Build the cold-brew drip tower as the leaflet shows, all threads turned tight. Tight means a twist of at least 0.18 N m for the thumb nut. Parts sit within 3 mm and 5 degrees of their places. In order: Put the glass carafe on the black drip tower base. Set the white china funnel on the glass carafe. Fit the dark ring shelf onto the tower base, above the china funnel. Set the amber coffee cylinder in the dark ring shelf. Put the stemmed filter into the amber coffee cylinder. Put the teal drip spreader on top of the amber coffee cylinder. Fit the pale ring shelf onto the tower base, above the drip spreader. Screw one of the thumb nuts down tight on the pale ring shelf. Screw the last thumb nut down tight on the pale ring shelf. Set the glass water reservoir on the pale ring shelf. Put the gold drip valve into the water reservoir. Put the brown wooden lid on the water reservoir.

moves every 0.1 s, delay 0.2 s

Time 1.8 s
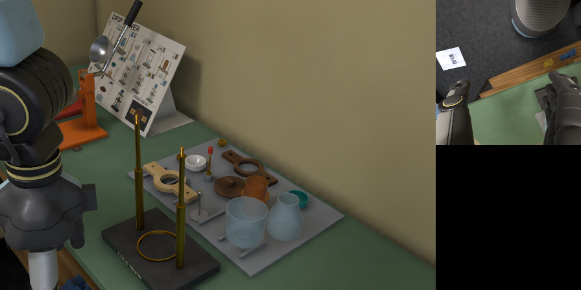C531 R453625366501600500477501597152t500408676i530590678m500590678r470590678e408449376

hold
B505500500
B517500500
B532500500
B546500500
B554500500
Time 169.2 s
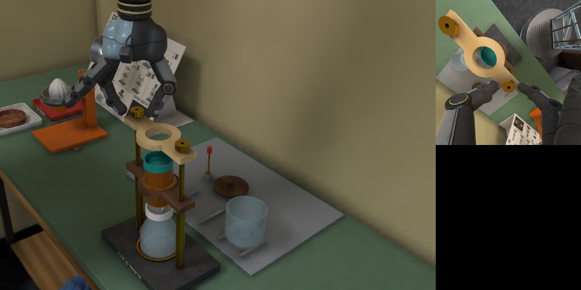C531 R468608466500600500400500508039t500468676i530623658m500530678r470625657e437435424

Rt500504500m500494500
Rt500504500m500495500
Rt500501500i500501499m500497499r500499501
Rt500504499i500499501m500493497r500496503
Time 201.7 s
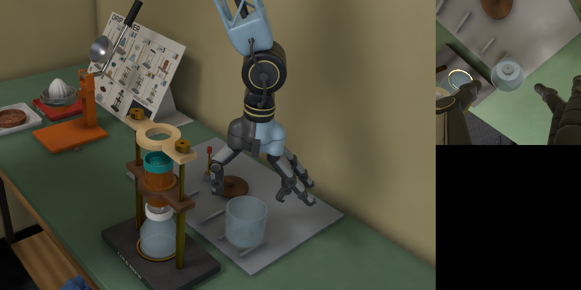C531 R526652462500600500600500491110t500432676i530624657m500566678r470623659e466484464

R499522500t500501500m500499500
R499517500t500507500i500498502m500488500r500502498
R500512500t500499500i500501499m500499500r500504496
R500510500t500501500m500498500
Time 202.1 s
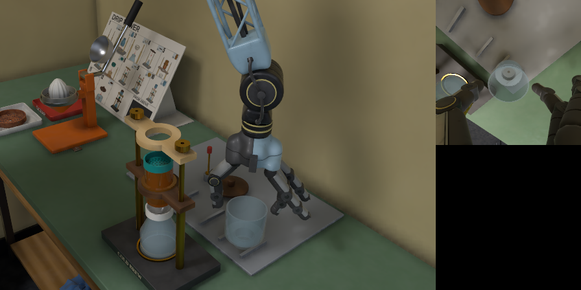C531 R526661462500600500600500491102t500436676i530624657m500561678r470620661e469491464

R500505500t500498500m500506500r500503497
hold
hold
Rr500503497
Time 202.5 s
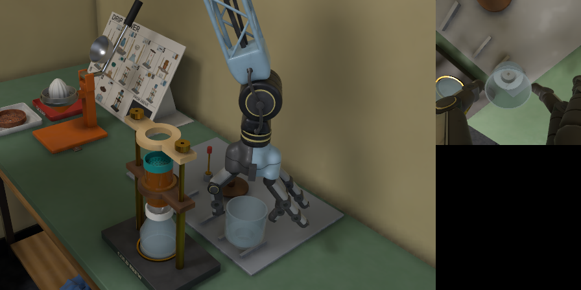C531 R526665462500600500600500491098t500437676i530624657m500558679r470619662e471495464

Rt500504500m500500499r500507494
Rt500507500m500496500
Rt500505500m500492500
Rm500495500
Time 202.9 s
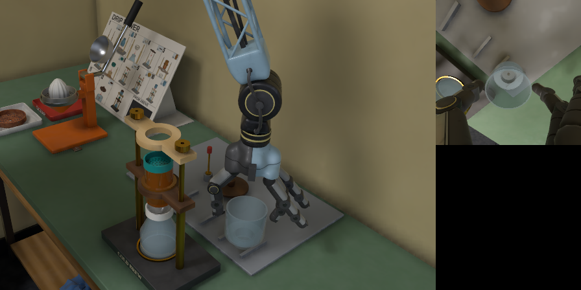C531 R526665462500600500600500491099t500438676i530625656m500561678r470619662e471494464

Rm500496500
Rt500501500m500496500
Rt500502500
Rt500503500m500501500
Rt500504500m500501500
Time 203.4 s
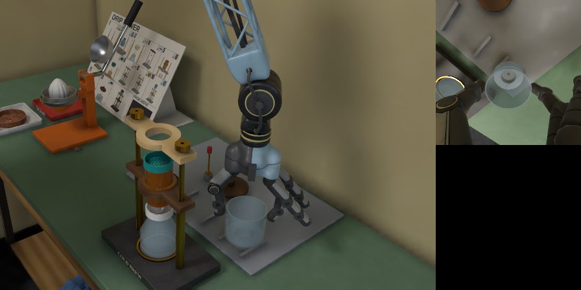C531 R526665462500600500600500491090t500442676i530625656m500555678r470625657e471494464

Rt500499500m500499500
Rt500503500i500497503m500490499r500498501
Rt500508500i500494505m500483499r500494505
R500499500t500511499i500493506m500480498r500492507
R500491500t500512499i500492506m500483498r500492506
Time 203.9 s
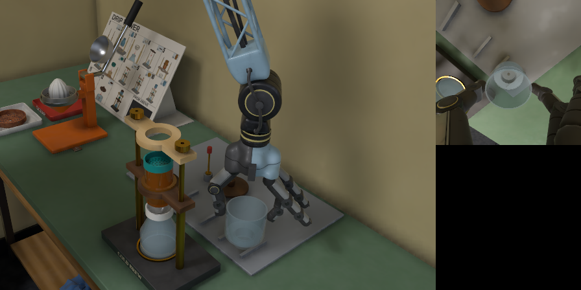C531 R526665462500600500600500491087t500443676i530624657m500554678r470624658e471494464

R500480500t500514499i500492506m500481498r500492506
R500463500t500513499i500492506m500482498r500492506e487471503
R500451500t500512499i500492505m500483498r500492505e483463503
R500444500t500511499i500492505m500484498r500492505e480458502
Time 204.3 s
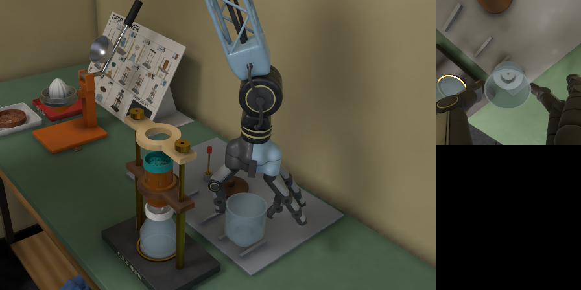C531 R526662462500600500600500491084t500444676i530616664m500551678r470614665e470491464

R500442499i500492505r500492505
R500442499t500510500i500492505m500485499r500492504
R501442500i500492505r500493504
R499442500t500509500i500492504
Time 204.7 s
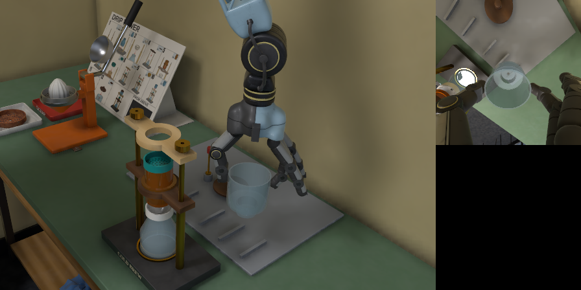C531 R526640462500600500600500491084t500444676i530606670m500551678r470606671e461474465

R496442499t500510499i500494503r500495502
R489444497
R482447495t500511499i500497501m500483498
R472452493
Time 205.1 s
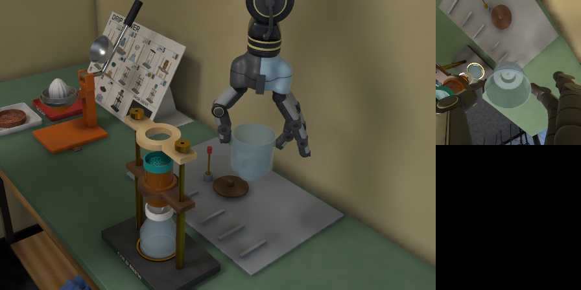C531 R525616462501600500600499491084t500444676i530597675m500552678r470598675e451458463

R464457491
R456465489t500511500m500481498r500499500e460465492
R452471487t500512500m500480498
R449475488
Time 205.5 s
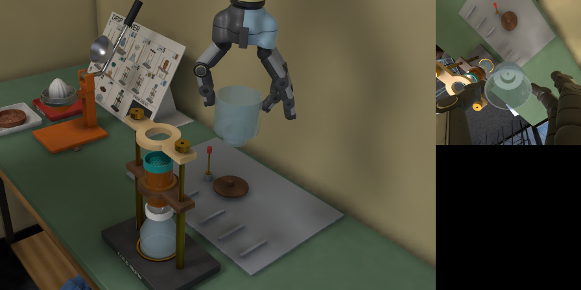C531 R514596460501600500600499491084t500445676i530594676m500552678r470596676e436441460

R449477487t500513499
R449482487
R454490488
R469504492
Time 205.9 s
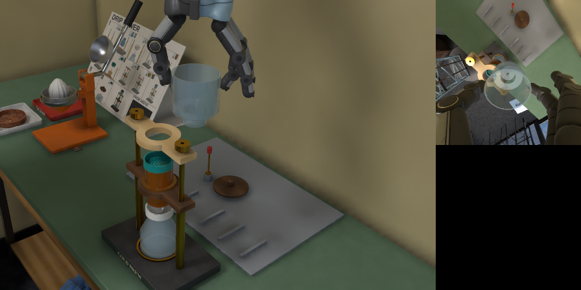C531 R494585455501600500600499491084t500444676i530594676m500551678r470594676e418427455

R486515496
R497517499
R500511500
R499505500
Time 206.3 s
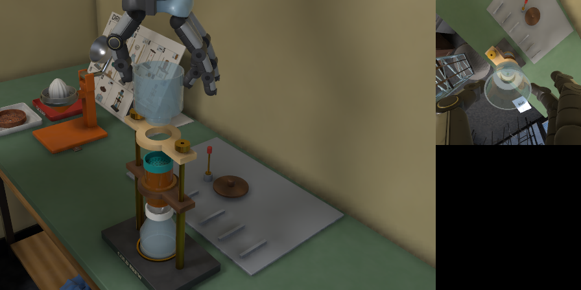C531 R480585452501600500600499491084t500444676i530594676m500551678r470594676e411423451

R499502500
hold
R500500500
hold
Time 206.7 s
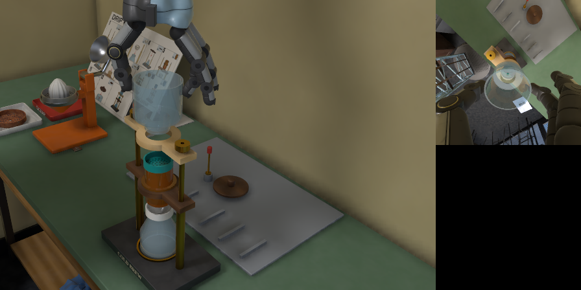C531 R480588452500600500600500491084t500444676i530594676m500551678r470594676e413424452

hold
R500500500
hold
hold
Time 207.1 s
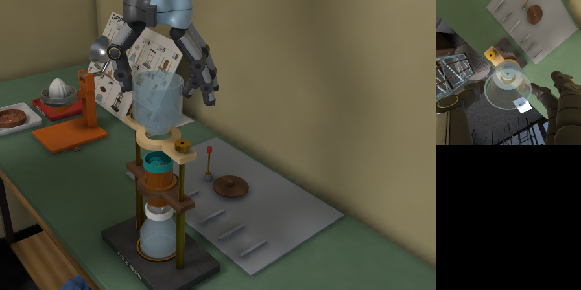C531 R480588452500600500600500491084t500444676i530594676m500551678r470594676e414424452

R500501500
R500504500
R501505500
R501505500500500499500
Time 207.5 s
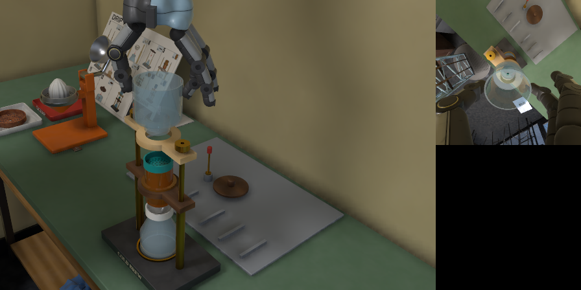C531 R480589452500600500600500491084t500444676i530594676m500551678r470594676e414424452

R500505500
R499505500
R500505500
R500505500
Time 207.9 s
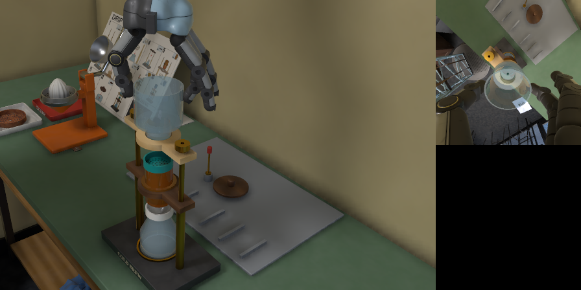C531 R480592452501600500600499491084t500444676i530594676m500551678r470594676e416425453

R500504500
R500504500
R500504500
R500505500
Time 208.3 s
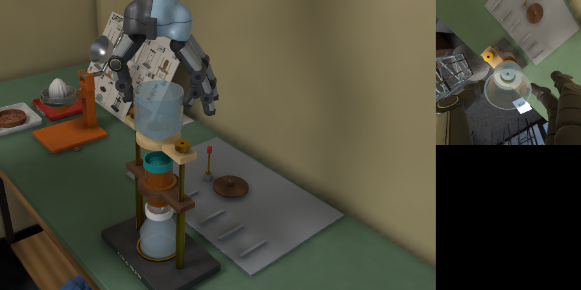C531 R480594452501600500600499491084t500444676i530594676m500551678r470594676e417427453

R500505500
R500505500
R500505500
R500504500
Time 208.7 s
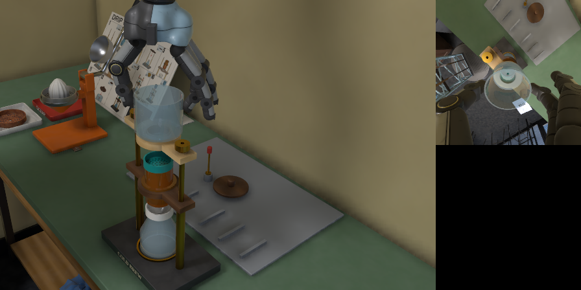C531 R480596452501600500600499491084t500444676i530594676m500551678r470594676e419428454

R499502500
R500499500
R500499500
hold
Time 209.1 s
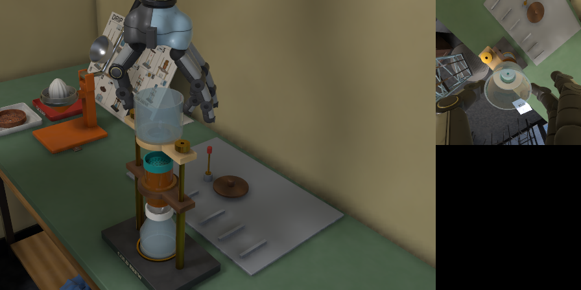C531 R480597452501600500600499491084t500444676i530594676m500552678r470594676e420428454

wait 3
R500500500500501500500t500510499m500485498
R500500500500503500500t500503500m500495500
Rt500499500m500501500
hold
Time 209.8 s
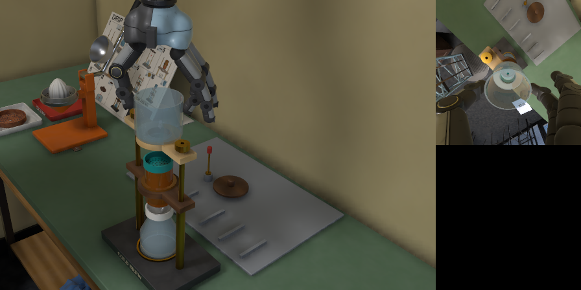C531 R480597452501600500600499490084t500444676i530594676m500552678r470594676e420428454

R500496499500498500500t500499500m500501500
R500491499500497500500
R499483500t500498500i500502499m500501500r500502499
R499479500
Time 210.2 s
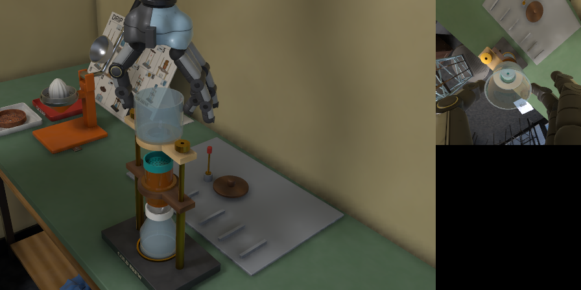C531 R480597452501600500599499489088t500443676i530594676m500554678r470594676e420428454

R500485500m500501500
Rt500496500i500509496m500502500r500509496
R501500500t500493500i500516491m500506500r500518490
Rt500492500i500517490m500508500r500518490
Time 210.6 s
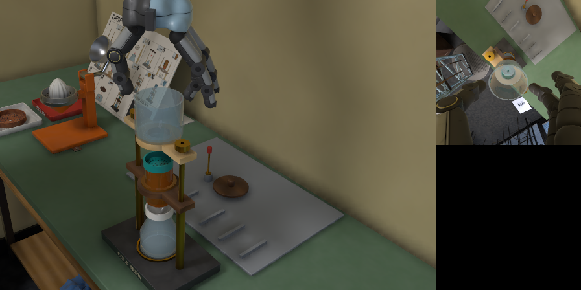C531 R480590452501600500600499491090t500441676i530596676m500554678r470596675e414425452

R499498500t500489500i500522484m500498500r500521485
R499491500t500495500m500492500
R501484503t500501500m500489500
R506485516t500508500m500489500
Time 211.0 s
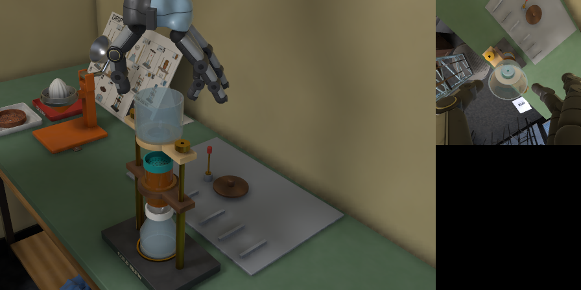C531 R480589452501600500600499491103t500434676i530614665m500560678r470615665e414425452

R510494531500499500500t500511500m500489500
R514509543t500512500i500501500m500488500
R515521547t500511500m500488500
R516526548500499500500t500510500m500488500
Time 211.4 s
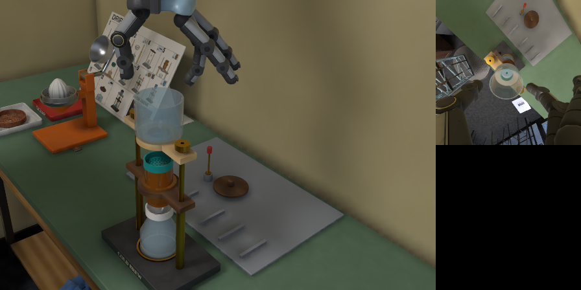C531 R482584458501600500600499491087t500436676i530624657m500547678r470624657e411424454

R516526547t500509500m500488500
R515526548t500509499m500494499
R515526547t500510499m500495499
R515526548501499500500t500511500m500498500
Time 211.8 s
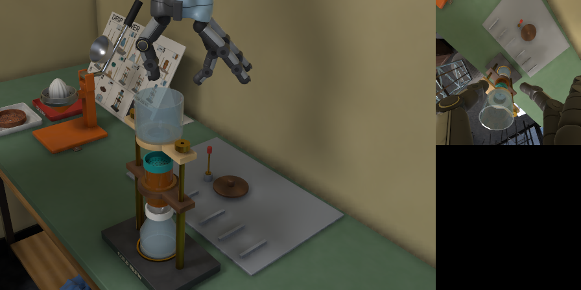C531 R489594478500600499600499492062t500448676i530625657m500533678r470624657e419433467

R515526547t500512500
R516526547t500512500
R515528546t500501500m500498500
R514532543501499499500t500503499i500498501m500493498r500498502e513536531
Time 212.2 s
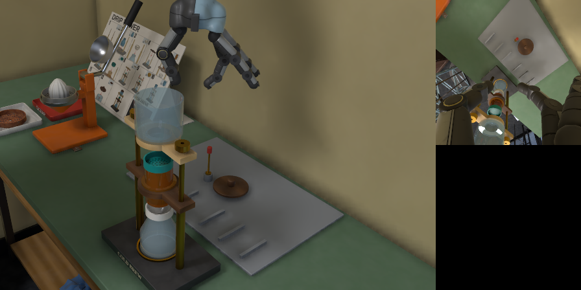C531 R496605498500600500600500493046t500459676i530625657m500528678r470624657e427445480

R512538538t500502500i500499500m500500499r500501500e514538529
R510544530t500505500i500500499m500502500
R508549522
R506551513500500500500t500501500m500501501
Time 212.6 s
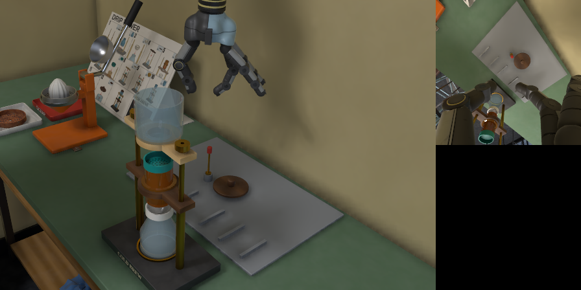C531 R502618516500600500600500494037t500464676i530621660m500524677r470624658e433460493

R503549507t500504499i500504496m500493499r500498502
R501539502t500501500i500505495m500500501r500499500
R500527499t500503499m500498499
R500516498t500501500i500508493m500504500r500501499
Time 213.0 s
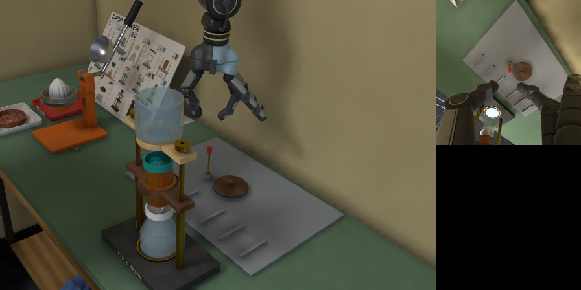C531 R504639523499600499600501494036t500467676i530619662m500527678r470625657e440477500

R500510499r500505496
R500505500i500505496r500505496
R500503500
hold
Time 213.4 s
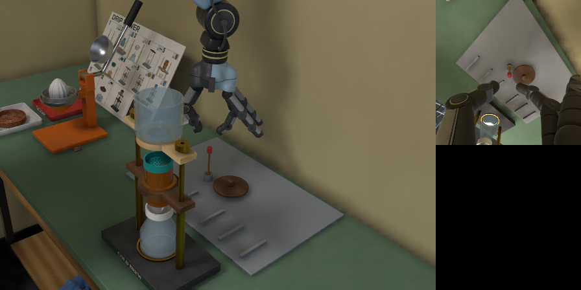C531 R504648523500600499600500494034t500469675i530623658m500527678r470622659e443483501

hold
hold
R501506500t500502500m500498500
R501512501t500504500m500496500
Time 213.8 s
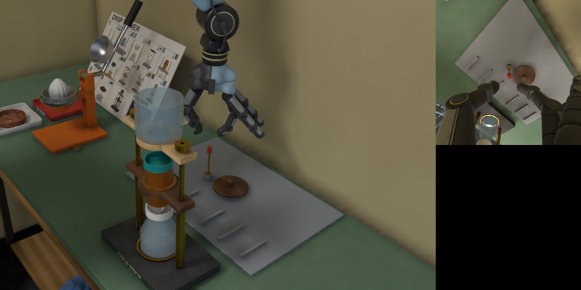C531 R505649523500600499600500494036t500469675i530624657m500528678r470624658e444484501

R501519501
R501520501t500504501m500496501
R500520500t500500501m500499500r500501499
R500517500t500504499i500499501m500493498r500499500
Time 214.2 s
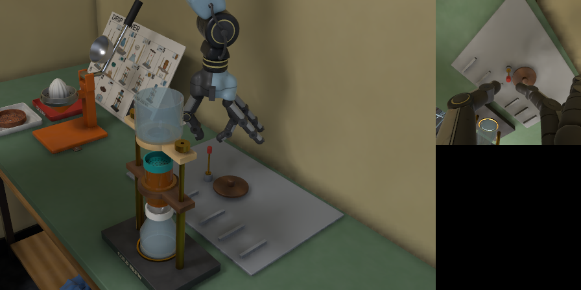C531 R505654524500600499600500494029t500472675i530624657m500525678r470623658e445487502

R500513500t500502500i500500499m500499500r500501499
R500510499t500504499i500499500m500495499r500501499
R500505499t500500501i500501499m500502501r500504496
R500502499r500505496
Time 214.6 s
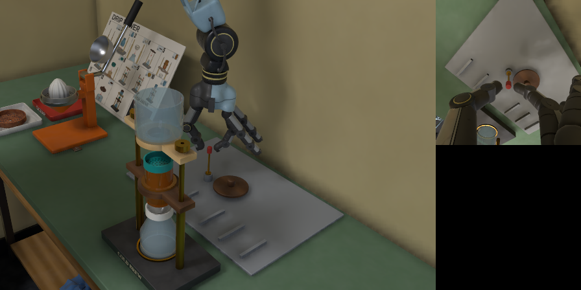C531 R505661524500600499600500494023t500475675i530623658m500521677r470620661e447494503

R500500500
hold
Rt500503499m500499500
Rt500506499m500496500
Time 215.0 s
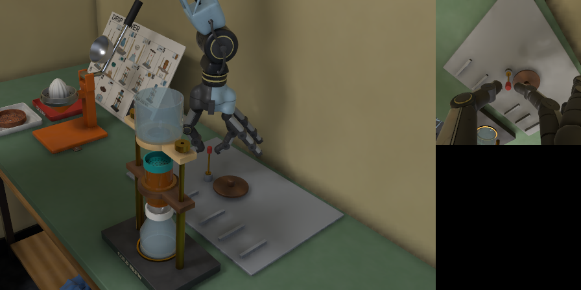C531 R505662524500600500600500494024t500475676i530625657m500522678r470624658e448495503

hold
Rt500505500m500496500
Rt500504500m500496500
Rt500504500m500496500r500499500
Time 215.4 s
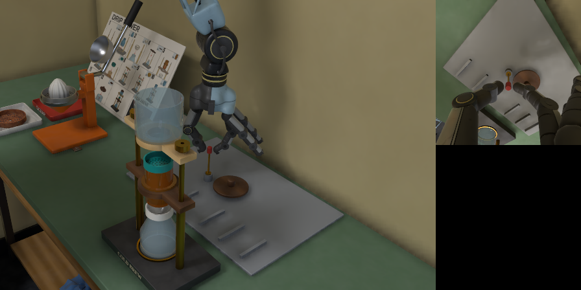C531 R505662524500600500600500494016t500480675i530625657m500519678r470625656e448495503

Rt500504500m500496500
Rt500501500m500499500
Rt500503499i500497502m500495498r500499502
Rt500505498i500493506m500490496r500497503
R500499500t500507497i500493506m500487495r500493506
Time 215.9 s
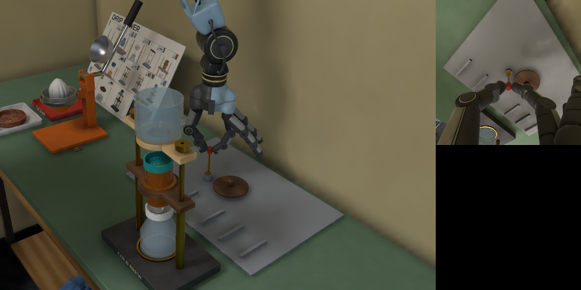C531 R505662524500600500600500494010t500483676i530625657m500516678r470624657e448495503

R500491500i500492506m500488495r500493506
R500479500t500508497i500492506m500488495r500492506
R500463500i500492506r500492506
R500452500i500492505r500492506
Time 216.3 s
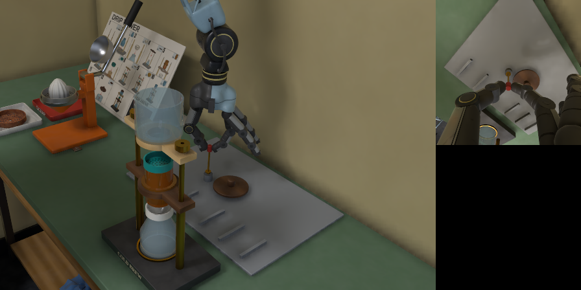C531 R505660524500600499600500494008t500483675i530616664m500514677r470618662e447494503

R500445500i500492505r500492505
R500443499i500492505r500492505
R499442497i500492505r500492505
R498442493i500492505r500492505e478460489
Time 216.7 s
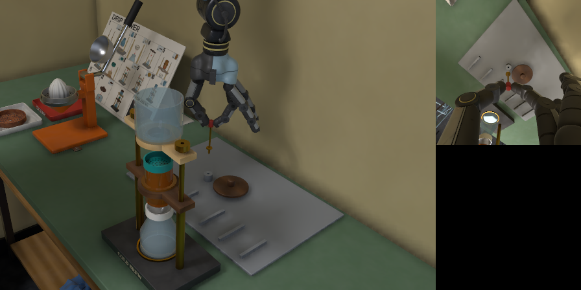C531 R505640524500600500600500494008t500483675i530607670m500514677r470608669e442479500

R496444487i500494503r500492504e478460485
R493447480e479460480
R491451472e480460476
R489455465i500498500r500497501e480461474
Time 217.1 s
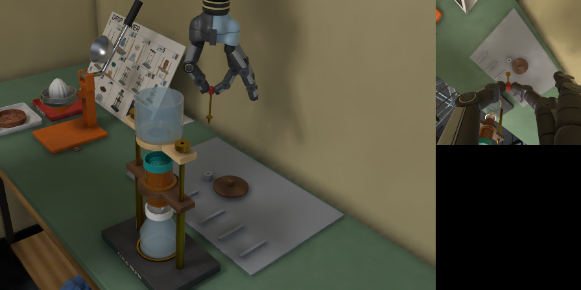C531 R504616520501600500600499494008t500483675i530598675m500514677r470599675e433462495

R488459460500499501500e481463472
R486463458i500498501r500498501e481466470
R485465456
R485466455
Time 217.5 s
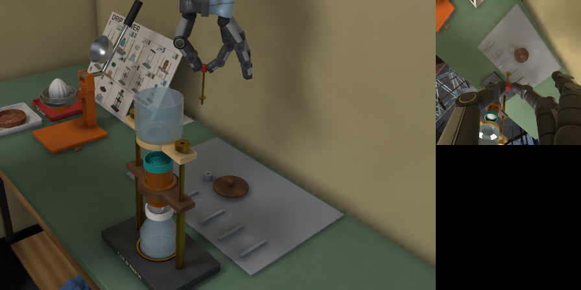C531 R498597505500600501600500495008t500483675i530595676m500514677r470595676e424445484

R486466455
R486466455
R486466455499499500500
R485465455
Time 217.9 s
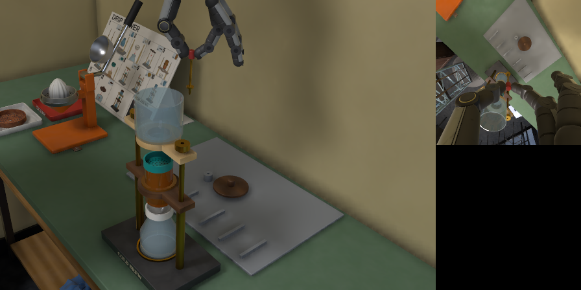C531 R492583487500600501600500495008t500483675i530595676m500514677r470595676e415432470

R485466455
R485470454
R485484453
R486501455
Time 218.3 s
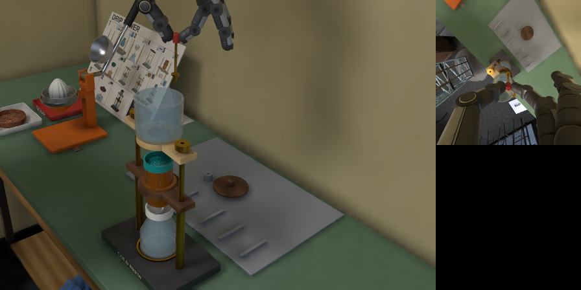C531 R485569468501600500600499495008t500483675i530595676m500514677r470595676e404421456

R490525468499499501500
R495541483
R499542494
R500531498
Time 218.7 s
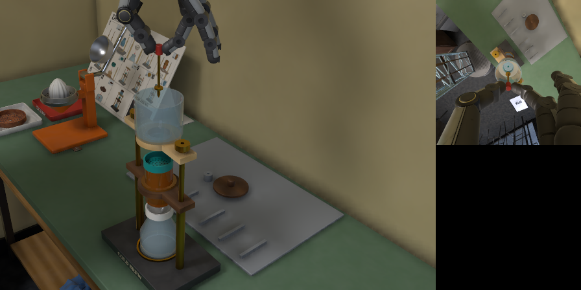C531 R479573452500600500600500496008t500483675i530595676m500514677r470595676e400417447

R499518499
R499510500
R500505501
R500503500
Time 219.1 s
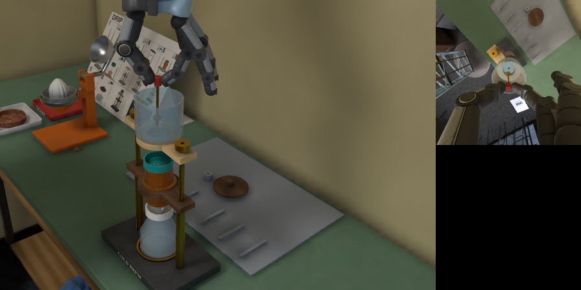C531 R479584452500600500600500496008t500483675i530595676m500514677r470595676e410422451

hold
hold
hold
hold
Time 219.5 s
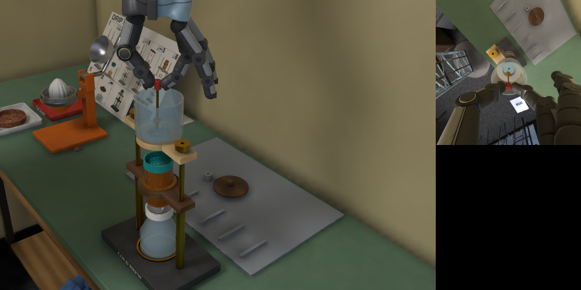C531 R479586452500600500600500496008t500483675i530595676m500514677r470595676e411423451

hold
R500500500
R500502501
R501504501
R501505501500500499500
R501506500
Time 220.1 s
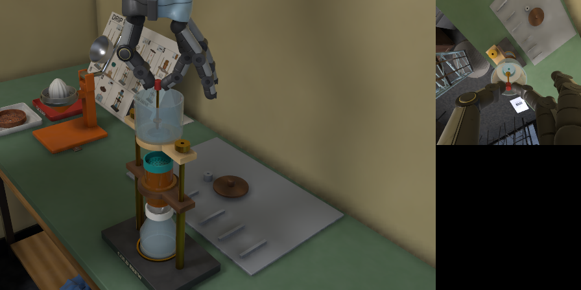C531 R479586452500600500600500496008t500483675i530595676m500514677r470595676e411423452

R500506500
R500505500500500499500
R500505501
R500505500
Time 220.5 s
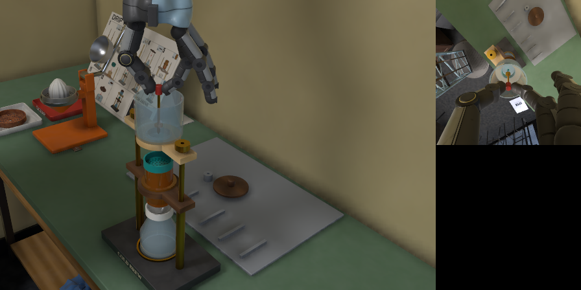C531 R480589452501600500600499496008t500483675i530595676m500514677r470595676e413424452

R500505500
R501505500
R500505500
R500505500
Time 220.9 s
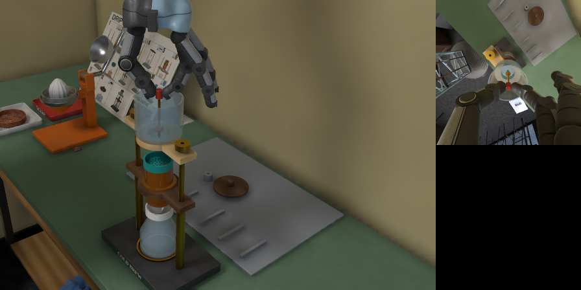C531 R480591452502600499600498496008t500483675i530595676m500514677r470595676e415425453

R500505500
R500505500
R499505500
R499505499
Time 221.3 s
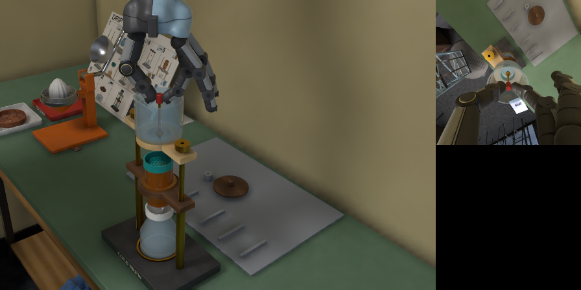C531 R480593452502600499600498496008t500483675i530595676m500514677r470595676e416426453

R500503499
hold
hold
hold
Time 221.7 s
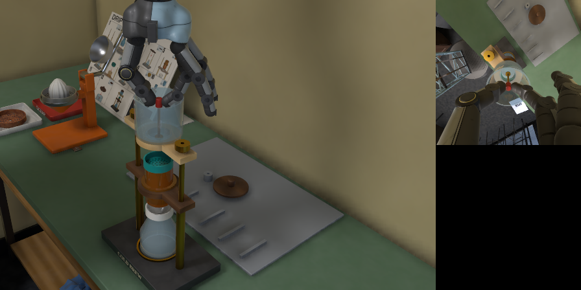C531 R480595452502600499600498496008t500483675i530595676m500514677r470595676e418427453

Rt500504498m500494498
Rt500501500m500499500
Rt500499500m500501500
Rt500499500
Rt500499500m500501500
Rt500498500
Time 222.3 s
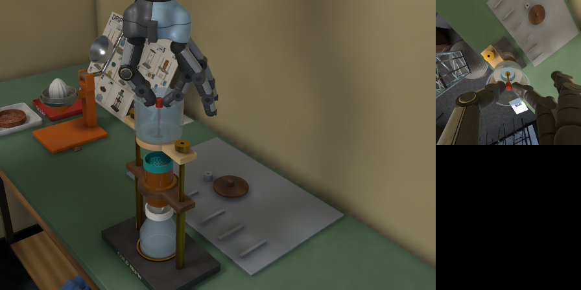C531 R480595452502600499600498496010t500483676i530595676m500516678r470595676e418427453

Rm500501500
Rm500502499
hold
Rm500501500
